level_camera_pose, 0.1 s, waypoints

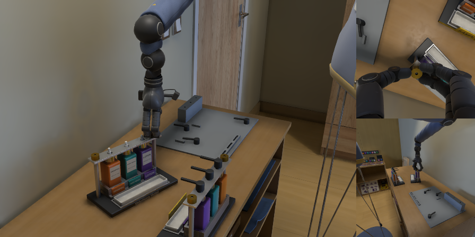R -77 675 1295, 0 100 0, -12 0 -99, 15, tips 0 -20 159, 15 17 160, -15 18 160. Base. Camera 841, 0 43 90, 100 -1 0
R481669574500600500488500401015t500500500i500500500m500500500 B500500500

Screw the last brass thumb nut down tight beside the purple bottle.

R481669574501600500497500400019t500497500i500503500m500503500
